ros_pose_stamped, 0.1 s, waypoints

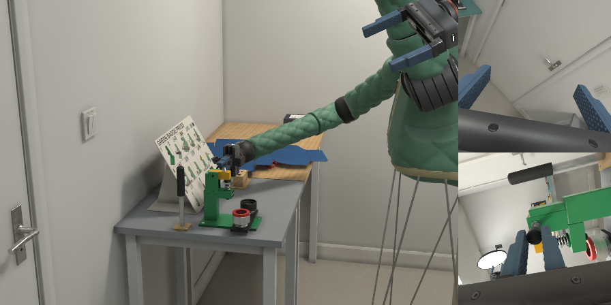R 736 -118 173, 19 98 0, 0 0 -100, 19. L 219 761 704, 88 25 -40, 41 -82 41, 110. Base. Camera 235 1937 842, 21 -94 -28, -98 -22 -1
right_pose: {position: {x: 0.7360, y: -0.1175, z: 0.1727}, orientation: {x: -0.703, y: 0.068, z: -0.068, w: 0.704}}
right_gripper: {position: 0.0186}
left_pose: {position: {x: 0.2192, y: 0.7613, z: 0.7042}, orientation: {x: 0.782, y: 0.299, z: 0.544, w: 0.051}}
left_gripper: {position: 0.1100}
base: {forward: 0.0000, left: 0.0000, turn_left: 0.000}

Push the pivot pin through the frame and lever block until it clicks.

right_pose: {position: {x: 0.7367, y: -0.1138, z: 0.1731}, orientation: {x: -0.704, y: 0.063, z: -0.063, w: 0.705}}
right_gripper: {position: 0.0000}
left_pose: {position: {x: 0.2188, y: 0.7613, z: 0.7042}, orientation: {x: 0.782, y: 0.299, z: 0.545, w: 0.051}}
base: {forward: 0.0000, left: 0.0001, turn_left: 0.001}
